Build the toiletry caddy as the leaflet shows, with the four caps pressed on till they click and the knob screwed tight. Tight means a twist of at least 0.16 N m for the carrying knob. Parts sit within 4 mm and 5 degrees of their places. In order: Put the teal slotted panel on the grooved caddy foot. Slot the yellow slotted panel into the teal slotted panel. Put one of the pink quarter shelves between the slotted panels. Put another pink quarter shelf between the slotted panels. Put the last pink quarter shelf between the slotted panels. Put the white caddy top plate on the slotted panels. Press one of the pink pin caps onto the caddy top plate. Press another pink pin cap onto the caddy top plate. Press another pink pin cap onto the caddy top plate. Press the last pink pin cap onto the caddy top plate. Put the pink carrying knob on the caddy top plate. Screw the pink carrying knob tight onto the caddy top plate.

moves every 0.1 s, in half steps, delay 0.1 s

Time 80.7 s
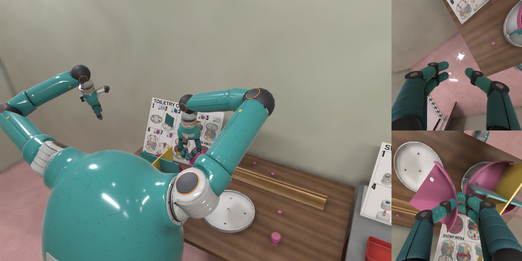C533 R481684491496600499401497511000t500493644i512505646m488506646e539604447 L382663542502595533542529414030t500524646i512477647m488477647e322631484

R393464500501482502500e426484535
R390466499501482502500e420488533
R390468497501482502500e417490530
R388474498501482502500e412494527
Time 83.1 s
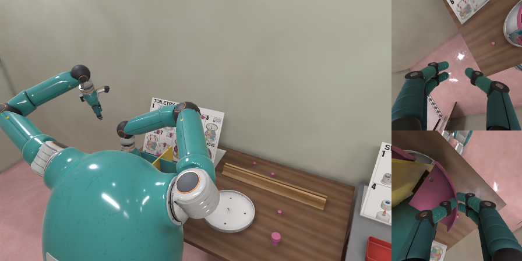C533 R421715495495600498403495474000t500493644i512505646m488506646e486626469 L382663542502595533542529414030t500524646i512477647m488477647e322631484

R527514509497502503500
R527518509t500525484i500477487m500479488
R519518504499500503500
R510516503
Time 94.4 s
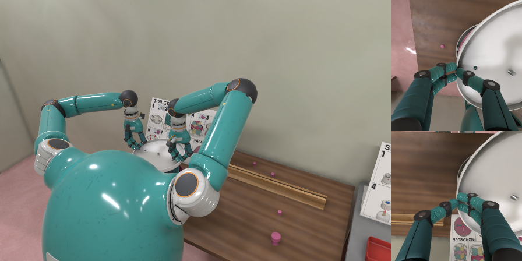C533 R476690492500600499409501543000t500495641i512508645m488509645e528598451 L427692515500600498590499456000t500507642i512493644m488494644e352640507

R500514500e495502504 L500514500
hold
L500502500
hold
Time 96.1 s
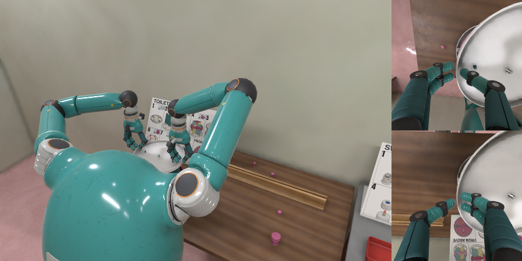C533 R476689492500600500409501542015t500485643i512518646m488517646e528598452 L426690516501600500590499456015t500517643i512484645m488485645e352640507

R589474476530498501500e580464413 L447422557529500493500i500495501m500495501
R612502468538496498500i500501500m500502500e589480404 L432426573531500492500m500497501
R614526467536496495500t500498500e585502409 L425436578526500496500m500498501
R610542468522496491500m500501500e571518428 L432446573521500498500
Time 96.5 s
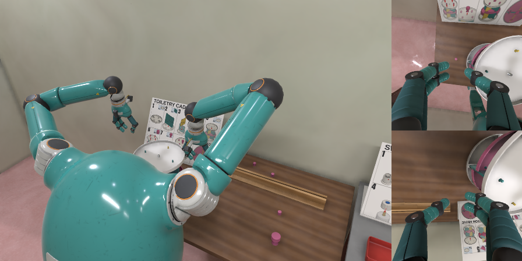C533 R495686487501597523409491540028t500477646i512523646m488522646e542592435 L415674529506598520590504456028t500523645i512478646m488478646e341631501

R611542472508496488500e556524440 L445448562519500499500
R613546472499496487500 L461464543513500499500
R611546472497496486500e558548444 L476474526508500499500
R611548472497496486500e556554440 L490486512
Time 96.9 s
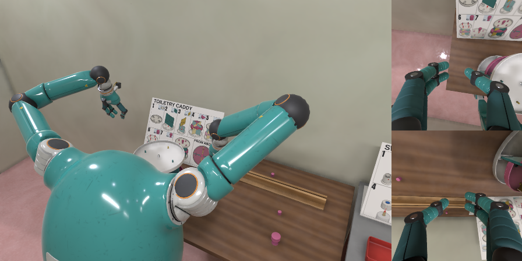C533 R519695481507595529407496536029t500476645i512523646m488523646e557597420 L404664541507595531590507457029t500523645i512478646m488478647e333626494

R613546472495496487500e547554439
R611544472495496487500e542554437 L500500500
R611548472496496489500
R611550472491496493500
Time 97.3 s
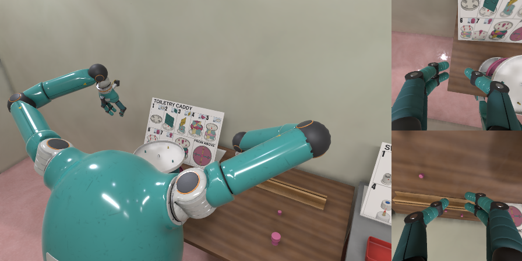C533 R544705475515595526406505533029t500476645i512523646m488523646e567609407 L403663542507595532590508457029t500523645i512478646m488478647e332625493

R610548475485496499500e515534471
R605556477472498511500e511534496
R599562479466498522500e506534526
R579564487472496522500e502536540
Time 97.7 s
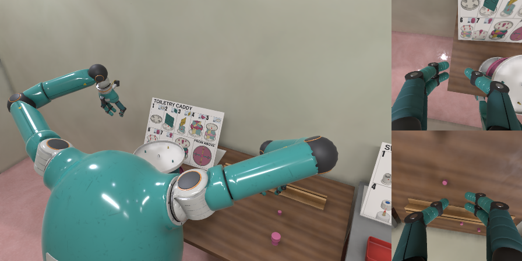C533 R567717469510599512405507530029t500476645i512523646m488523646e571617400 L403663542507594532590508457029t500523645i512478646m488478647e332625493

R556564489482496515500e502540538
R532548494492498507500e501530525
R514532497497498503500
R504518499
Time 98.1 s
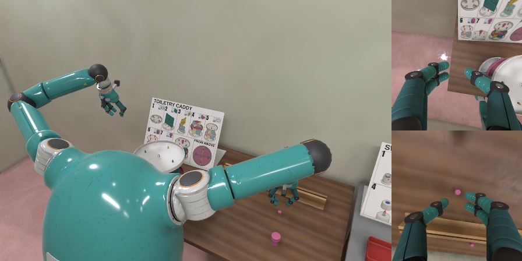C533 R578729467500600500404500528030t500476645i512523646m488523646e572624408 L403663542507594532590508457029t500523645i512478646m488478647e332625493

R501504502
hold
hold
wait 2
R501518502502500499500
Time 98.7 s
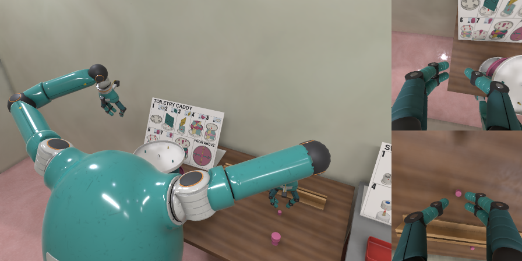C533 R578730467500600500404500527030t500476645i512523646m488523646e572626409 L403663542507594532590508457029t500523645i512478646m488478647e332626493

R501536502502498499500
R500542500
R501534502t500503500i500497500m500497500
R500530500t500503499m500498499
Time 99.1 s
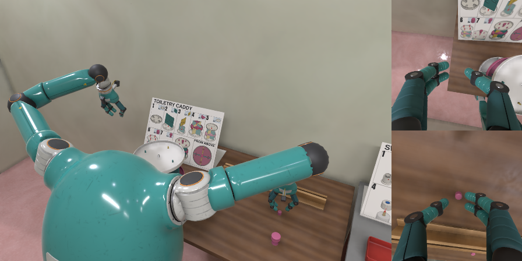C533 R578736467500600500404500526030t500476645i512523646m488523646e572629411 L403663542507595532590508457029t500523645i512478646m488478647e332626493

R500524500t500502500m500498500
Rt500504499i500497499m500497499
R500504500t500500501i500499500m500499501
Rt500503499i500497499m500498500
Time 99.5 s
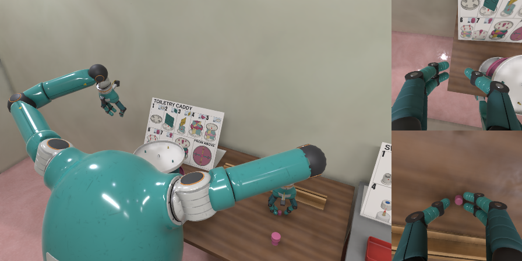C533 R578741467500600501404500526024t500479645i512520646m488520646e572632413 L403663542507595532590508457029t500523645i512478646m488478647e332626493

Rt500502501i500498501m500499501
Rt500504500i500496500m500496500
Rt500503501i500497501
Rt500505500i500495500m500495500
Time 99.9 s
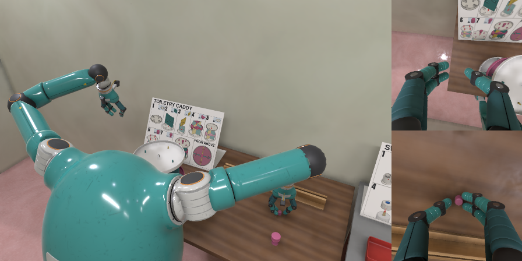C533 R578741467500600501404500526017t500483645i512517646m488517646e572632413 L403663542507595532590508457029t500523645i512478646m488478647e332626493

Rt500505500i500496500m500496500
Rt500505500i500495500m500496500
Rt500505500i500495500m500495500
Rt500499500i500495500m500495500
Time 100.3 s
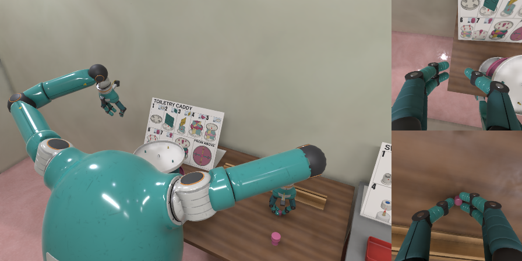C533 R578741467500600501404500526009t500487646i512512647m488513647e572632413 L403663542507595532590508457029t500523645i512478646m488478647e332626493

Rt500504498i500497499m500497499
Rt500510495i500494497m500494497
Rt500516493i500492496m500492496
Ri500491496m500491496
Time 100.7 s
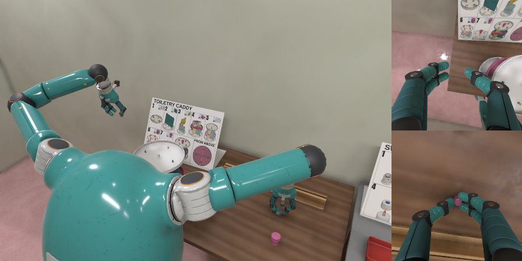C533 R578741467500600501404500526006t500489645i512511647m488512646e572632413 L403663542507595532590508457029t500523645i512478646m488478647e332626493

Ri500490496m500490496
hold
hold
R494470502503500497500e498474490
R484438504508498493500e500452477
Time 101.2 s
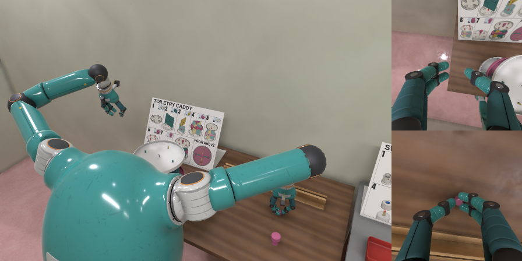C533 R578741467500600501404500526004t500490645i512511646m488512646e572632413 L403663542507595532590508457029t500523645i512478646m488478647e332626493

R458416514519498482500
R425420518529496474500
R404424530532494477500
R394436536527494486500
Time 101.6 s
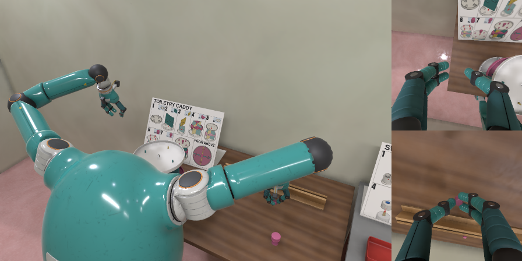C533 R569726470512598514404509525004t500490645i512511646m488512646e571620406 L403663542507595532590508457029t500523645i512478646m488478647e332626493

R391444540516496496500
R392446542508494505500
R389446540504494509500e477472552
R389446540504494509500e469466559
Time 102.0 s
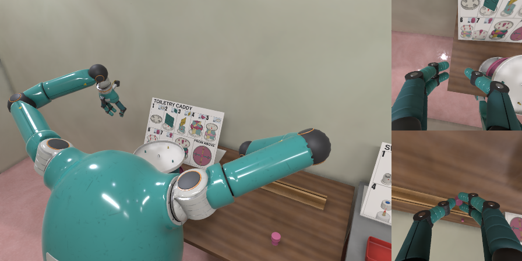C533 R546712478516595528403510522004t500490645i512511646m488512646e569616409 L403663542507595532590508457029t500523645i512478646m488478647e332626493

R391446540503492507500e468472557
R392442542501492508500e464472557
R395444538489494511500e453470567
R396440542477496513500e443468573
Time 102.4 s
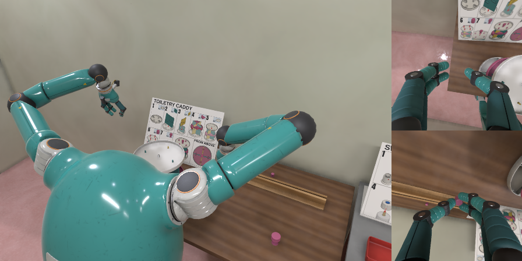C533 R522700487509595530402504517004t500490645i512511646m488512646e562609422 L403663542507595532590508457029t500523645i512478646m488478647e332625493

R402442542468496510500
R413444536464496507500
R430458525470496505500
R451470517482498503500t500511495i500490495m500489495
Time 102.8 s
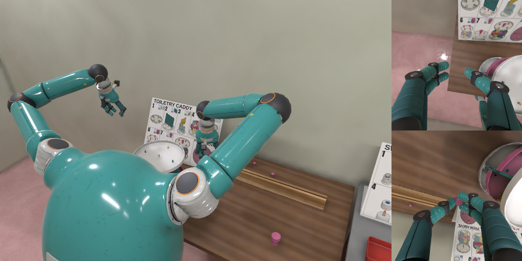C533 R501688495502600509401500514004t500490645i512511646m488512646e548604439 L403663542507594532590508457029t500523645i512478646m488478647e332625493

R468480512
R481486507498500501500
R491492504
hold
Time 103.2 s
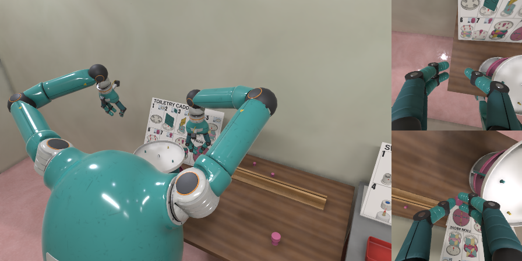C533 R493683497500600501401500513004t500490645i512510646m488511646e542603445 L403663542507595532590508457029t500523645i512478646m488478647e332626493

hold
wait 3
R502502499
Re497494499
hold
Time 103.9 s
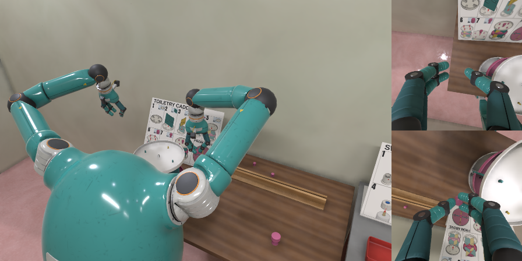C533 R493683497500600501401500513004t500490645i512510646m488511646e542603445 L403663542507595532590508457029t500523645i512478646m488478647e332626493

hold
hold
B501498507
B502494520
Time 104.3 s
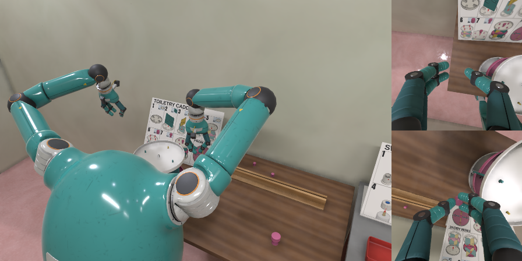C533 R493683497500600501401500513004t500490645i512510646m488511646e541602445 L403663542507595532590508457029t500523645i512478646m488478647e332626493

B504489534
B506485547
B507482557
B508480565
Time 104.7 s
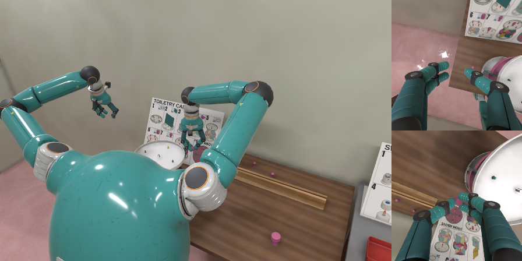C533 R487683503500600501400500501004t500490645i512510646m488511646e541602454 L393663537503594533594508468029t500523645i512478646m488478647e329626483

B509478570
B510477575
B510477575
B509479571
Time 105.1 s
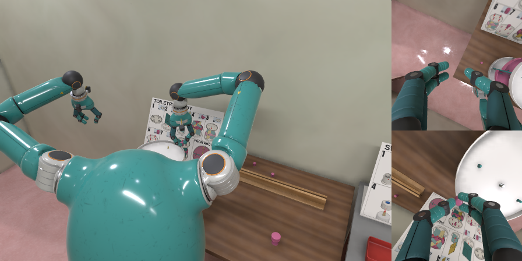C533 R475683513500600501402500480004t500490645i512510646m488511646e538602476 L375663525496594533599508489029t500523645i512478646m488478647e324626460

B508481564
B507483555
B506486545
B504490533
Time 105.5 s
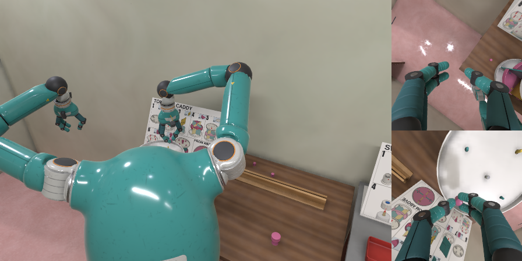C533 R463683519500600501408500462004t500490645i512510646m488511646e531602495 L362663513490594531599508507029t500523645i512478646m488478647e325626437

B502494519
hold
hold
hold
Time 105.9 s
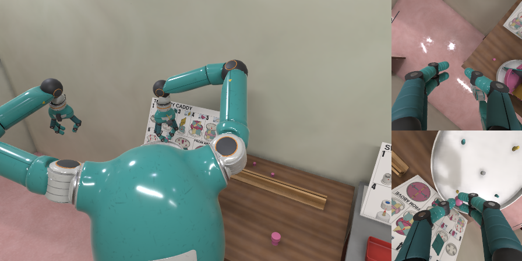C533 R460683520500600501409500458004t500490645i512510646m488511646e528602501 L360663509489594531599508512029t500523645i512478646m488478647e326626430

hold
hold
R504518499
R506534499498500500500
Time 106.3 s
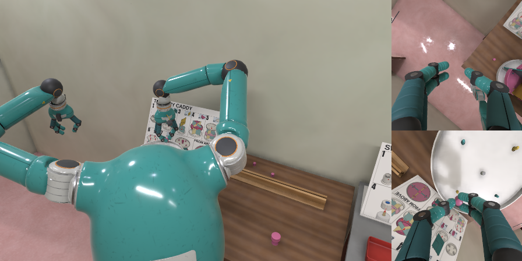C533 R460683520500600501409500458004t500490645i512510646m488511646e528602501 L360663509489595531599508512029t500523645i512478646m488478647e326626430

R504536499
R502528500
R500522498
R500522498
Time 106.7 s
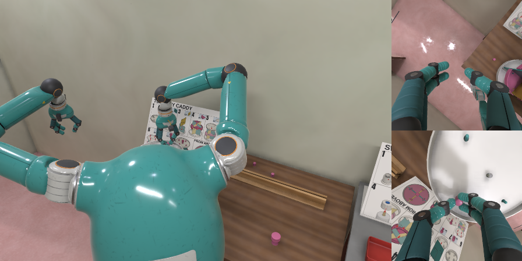C533 R460690520500600500409500458003t500490645i512510645m488511646e528606503 L360663509489595531599508512029t500523645i512478646m488478647e326626430

R500526500
R500522500
R502522500
R502518500t500513494i500491497m500492497
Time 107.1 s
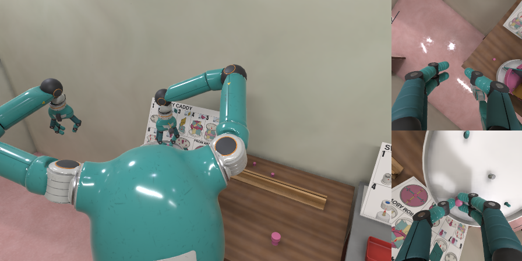C533 R460692519500600501409500458003t500490645i512510645m488510645e528607503 L360663509489594531599508512029t500523645i512478646m488478647e326625430

R502508500
R502500500e498492498
R502498500
hold
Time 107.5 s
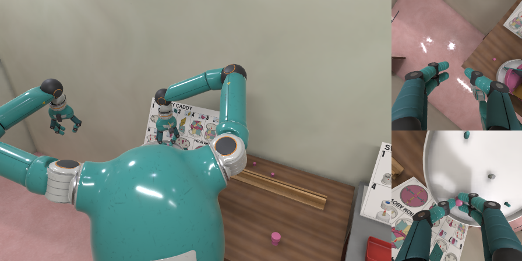C533 R460692519500600500409500458003t500490644i512510645m488510645e528607503 L360664509489595531599508512029t500523645i512478646m488478647e326626430

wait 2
Rt500509496i500492497m500493497
Rt500503499i500497499m500498499
Rt500499500i500501500m500501500
Rt500498500i500502500m500502500
R500502500t500497500i500503500m500503500
Rt500497500i500503500m500503500
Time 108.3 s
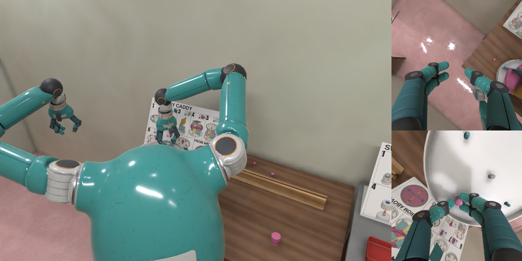C533 R460692519500600500409500458007t500488645i512512646m488512646e528607503 L360663509489594531599508512029t500523645i512478646m488478647e326626430

Ri500503500
Rm500502500
R500496500t500496500i500505500m500504500
R502474500t500492500i500508500m500508500
R511450504504500503500t500492501i500507501m500507501
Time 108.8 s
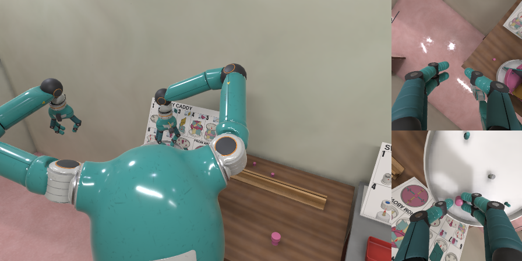C533 R461691519500600500409500458016t500484645i512517646m488517646e528607503 L360663509489595531599508512029t500523645i512478646m488478647e326626430

R551454512517500507500t500494501
R594476521530500512500e613476457
R617506526536500513500t500498500e626494450
R617526528537500509500e619510448
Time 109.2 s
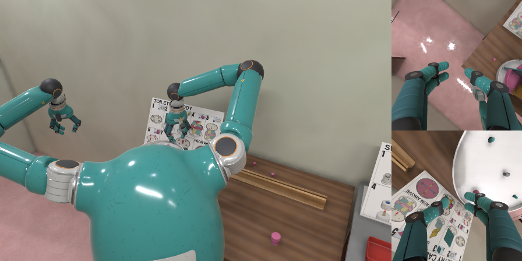C533 R474684523493599516409501458028t500477646i512522647m488522646e542602497 L360663509489594531599508512029t500523645i512478646m488478647e326626430

R615542527524500501500e597524456
R613544529511502494500e575526462
R614548531504502491500
R614546531502502488500
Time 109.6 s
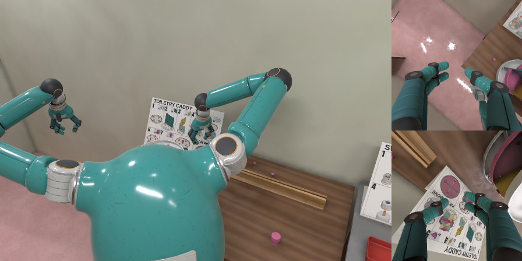C533 R499692529493595531409507459029t500476645i512522647m488522647e564605487 L360664509489595531599508512029t500523645i512478646m488478647e326626430

R614546529502502488500
R614546529502502488500
R612546531502502490500e535518470
R612548531500502490500
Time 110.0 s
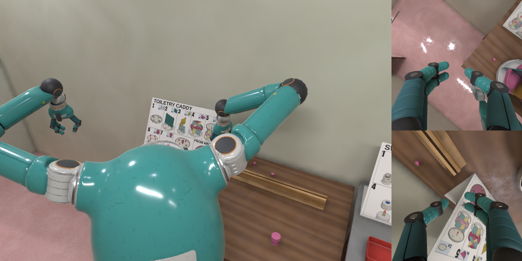C533 R524702536501595532409515460029t500476645i512522647m488522647e575612480 L360663509489594531599508512029t500523645i512478646m488478647e326626430

R612548531496502491500
R611554528487502493500
R604554531473500501500
R594556531460500506500
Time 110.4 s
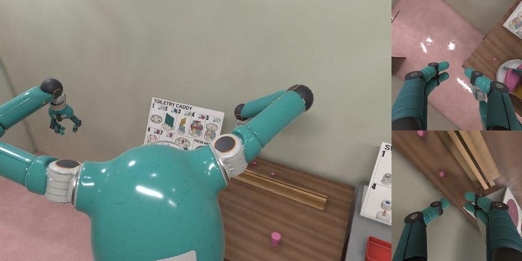C533 R548714542506597525410516460029t500476645i512522647m488522647e580616476 L360663509489595531599508512029t500523645i512478646m488478647e326625430

R576558528464500509500
R559562520472500507500
R536552511485500505500
R517538506
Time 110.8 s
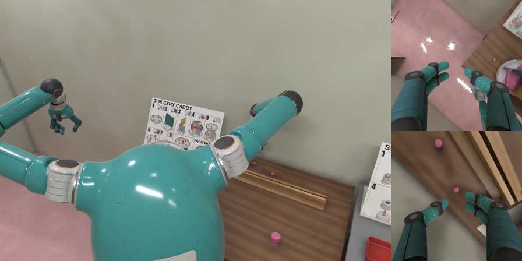C533 R563727547501600501409501458029t500476645i512522647m488522647e575626485 L360663509489595531599508512029t500523645i512478646m488478647e326625430

R506520501
hold
hold
hold
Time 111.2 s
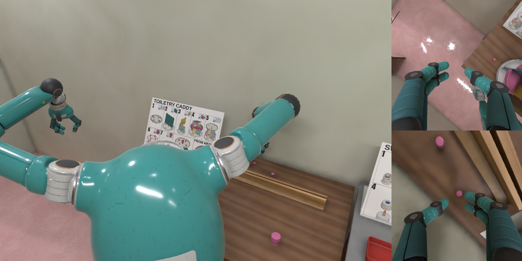C533 R564730548500600501409500458029t500476645i512522647m488522647e574630487 L360663509489594531599508512029t500523645i512478646m488478647e326625430

hold
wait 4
R498518502
R496538501
R496544501
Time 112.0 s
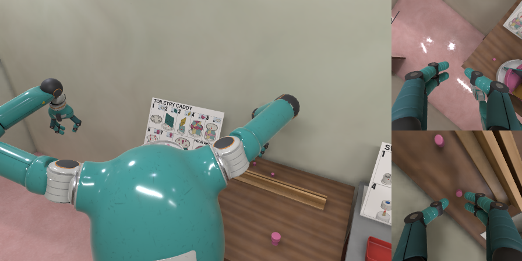C533 R564733548500600501409500458029t500476645i512522647m488522647e574630487 L360663509489594531599508512029t500523645i512478646m488478647e326625430

R500536500t500503500i500498500m500498500
R500528500500500500500t500504499i500497499m500497499
R502522500t500503500i500498500m500498500
R500514500t500504499i500496499m500497499
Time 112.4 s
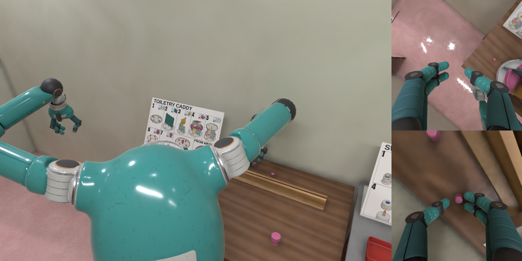C533 R564740548500600500409500458025t500479645i512521646m488521646e572636489 L360663509489595531599508512029t500523645i512478646m488478647e326625430

Rt500499500i500501500m500501500
Rt500499500i500500501m500500501
Rt500503501i500497501m500497501
hold
Ri500494500m500495500
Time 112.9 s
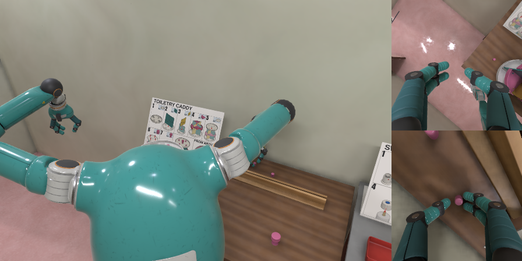C533 R564741548500600500409500458021t500481645i512519647m488519647e572637490 L360663509489594531599508512029t500523645i512478646m488478647e326625430

Rt500505500i500494500m500494500
Rt500506500i500494500m500494500
Rt500506500i500494500m500494500
Rt500506500i500494500m500494500
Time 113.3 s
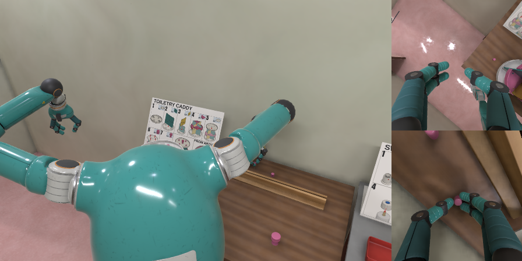C533 R564741548500600501409500458009t500486646i512512647m488513647e572637490 L360663509489595531599508512029t500523645i512478646m488478647e326625430

Rt500502499i500498499m500498499
Rt500507496i500495497m500495497
Rt500512494i500491496m500491496
Rt500515493i500489495m500489495
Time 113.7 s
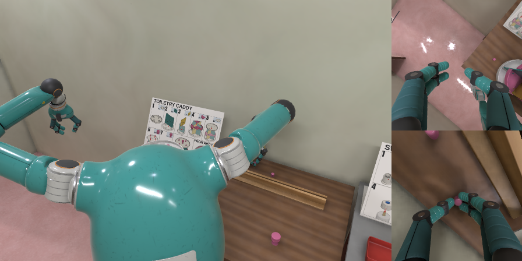C533 R564741548500600501409500458006t500488645i512510647m488511647e572637490 L360663509489595531599508512029t500523645i512478646m488478647e326625430

Rt500513494
hold
Ri500490496
hold
R500494500
R494466499504500499500
